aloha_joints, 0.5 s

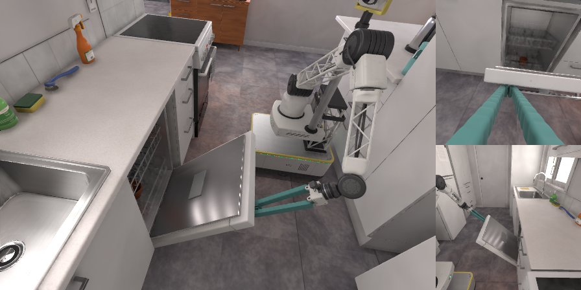R joints -92 46 93 122 -60 -49, 329 912 559, 74 0 -68, 0 -100 0, 0. Torso joints 117. Camera 501 1442 1472, 5 -71 -71, -99 -13 7
[-1.607, 0.803, 1.628, 2.130, -1.054, -0.848, 0.00, 0.117]

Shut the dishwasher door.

[-1.585, 0.781, 1.623, 2.105, -1.075, -0.871, 0.00, 0.118]
